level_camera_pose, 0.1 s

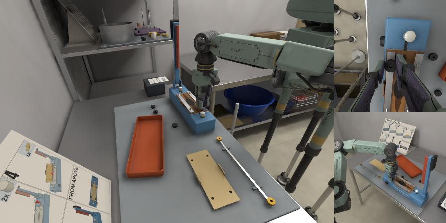R 131 373 625, 0 100 0, -94 0 -35, 22. Base. Camera 1281, -3 55 84, 100 6 0
R533593406500600500406500465022 B500500500

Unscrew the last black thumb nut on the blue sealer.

R533593406500600500401500511034
